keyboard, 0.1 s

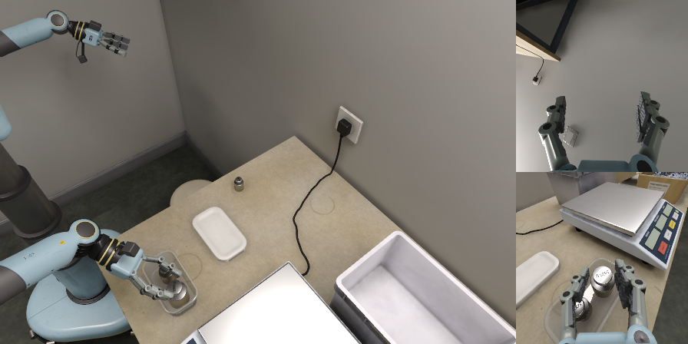R -195 852 347, 82 52 -25, -28 -1 -96, 44. L -468 784 1199, 88 48 5, -21 29 93, 104. Camera 1803, 1 78 63, 100 -1 0

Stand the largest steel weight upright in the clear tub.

R> a2 r13 w5
